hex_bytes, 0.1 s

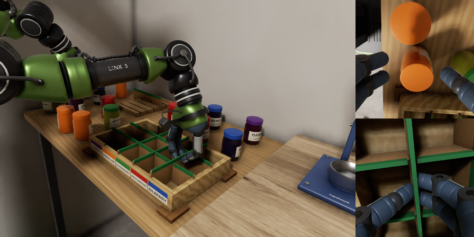R 28 315 519, -9 99 9, -71 -13 69, 0, tips 0 -7 144, 12 8 146, -12 8 146. L -333 239 746, 0 100 1, 69 0 72, 56, tips 0 37 145, 12 -36 146, -12 -36 147. Base. Camera 380, 2 38 93, 100 -5 0

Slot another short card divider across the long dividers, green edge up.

8007FD81E800800800FFF8007F280F8007F07FB8008008008008008008008008008D1800800800800800800800800800800800800
